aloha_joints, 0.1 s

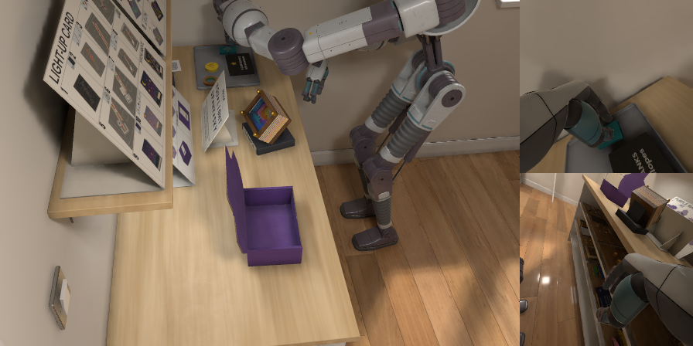R joints -17 9 1 137 33 -72 -44, 296 -141 732, 1 1 -100, 67 75 1, 43, tips 22 26 153, 30 90 155, 5 90 155. L joints 86 -6 -87 69 80 -52 -24, 599 -406 860, 0 0 -100, 6 100 0, 13, tips 21 -41 153, 30 -74 155, 6 -75 155. Torso joints 502. Base. Camera 854 1568 2063, -13 -69 -71, -98 18 1
[1.500, -0.108, -1.511, 1.201, 1.393, -0.916, -0.413, 0.11, 0.021, -0.041, 0.153, 0.030, -0.074, 0.155, 0.006, -0.075, 0.155, -0.301, 0.160, 0.010, 2.396, 0.578, -1.251, -0.763, 0.36, 0.022, 0.026, 0.153, 0.030, 0.090, 0.155, 0.005, 0.090, 0.155, 0.502, 0.000, 0.000, 0.000]

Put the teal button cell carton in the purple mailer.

[1.496, -0.109, -1.512, 1.197, 1.392, -0.912, -0.417, 0.10, 0.021, -0.042, 0.153, 0.030, -0.074, 0.154, 0.006, -0.074, 0.154, -0.301, 0.160, 0.010, 2.396, 0.578, -1.251, -0.763, 0.36, 0.022, 0.027, 0.153, 0.030, 0.090, 0.155, 0.005, 0.090, 0.155, 0.502, 0.000, 0.000, 0.000]
